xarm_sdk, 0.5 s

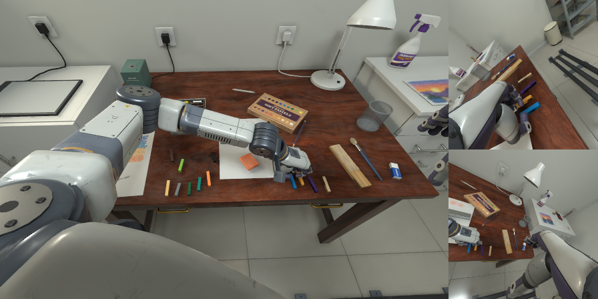R 449 -168 1080, 0 0 -100, 100 0 0, 96, tips 15 -12 123, 21 106 124, 4 106 125, -13 107 122, -28 104 102. L 518 -7 763, 6 -9 -99, -54 83 -10, 6, tips 17 -32 106, 18 -62 108, 7 -44 74, -10 -40 66, -21 -39 59. Base. Camera 117 36 1325, 55 30 -78, 47 -88 0
right.set_servo_cartesian([449.2, -168.1, 1080.4, -180.0, 0.0, 90.0])
right.set_gripper_position(850)
right.move_thumb(15.0, -12.0, 123.1)
right.move_index(21.1, 105.6, 124.2)
right.move_middle(4.0, 106.3, 125.3)
right.move_ring(-12.5, 106.7, 121.6)
right.move_little(-28.1, 104.4, 102.2)
left.set_servo_cartesian([518.1, -6.6, 762.7, -174.0, 0.1, -146.9])
left.set_gripper_position(50)
left.move_thumb(17.1, -32.1, 106.4)
left.move_index(18.0, -61.8, 108.0)
left.move_middle(6.7, -43.8, 73.6)
left.move_ring(-10.0, -40.4, 65.7)
left.move_little(-21.5, -39.0, 59.4)
base.move(0.0, 0.0, 0.0)

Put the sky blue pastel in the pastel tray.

right.set_servo_cartesian([449.3, -168.1, 1080.4, -179.9, 0.0, 90.0])
left.set_servo_cartesian([510.4, -11.5, 752.3, -174.0, 0.1, -147.3])
left.move_thumb(17.2, -31.4, 106.5)
left.move_index(18.0, -61.8, 107.9)
left.move_middle(6.6, -43.7, 73.3)
left.move_ring(-10.0, -40.3, 65.8)
left.move_little(-21.0, -39.1, 58.9)
base.move(0.1, -0.1, 0.0)
